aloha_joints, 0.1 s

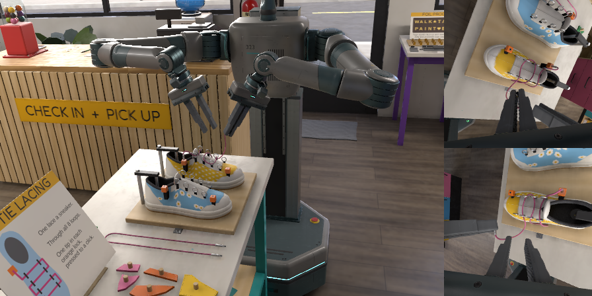R joints 97 52 -91 125 -75 67 -109, 488 -132 1006, -1 43 -90, 1 -90 -43, 28. L joints 83 26 -76 121 -98 74 -53, 508 -57 1002, 10 -49 -87, 52 -72 46, 5. Torso joints 675. Base. Camera 1765 306 1574, -86 -27 -43, -27 96 -6
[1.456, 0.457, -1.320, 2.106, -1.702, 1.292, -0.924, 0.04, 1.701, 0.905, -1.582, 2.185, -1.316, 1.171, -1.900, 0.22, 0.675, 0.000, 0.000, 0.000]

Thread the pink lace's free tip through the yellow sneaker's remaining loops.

[1.367, 0.513, -1.339, 2.049, -1.703, 1.136, -1.507, 0.00, 1.684, 0.826, -1.599, 2.173, -1.367, 1.137, -1.834, 0.22, 0.676, 0.000, 0.000, 0.000]
